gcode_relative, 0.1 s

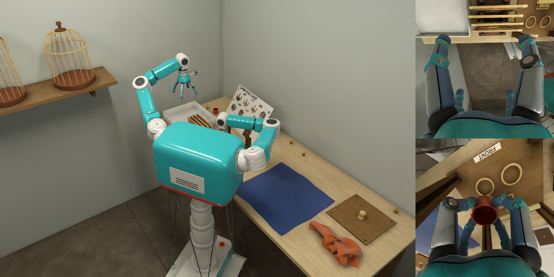R 353 30 146, 1 0 -100, 98 -18 1, 37, tips 0 -25 123, 25 0 123, 0 25 123, -26 0 123. L 471 351 413, 0 0 -100, 24 -97 0, 126, tips 0 73 123, 73 0 123, 0 -73 123, -73 0 123. Base. Camera -1057 -614 1353, 71 38 -59, 45 -89 -2

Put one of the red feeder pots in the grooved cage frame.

T1 G91 G1 X0.1 Y0.1 Z-11.1 A0.0 B0.0 C0.0 S22.3
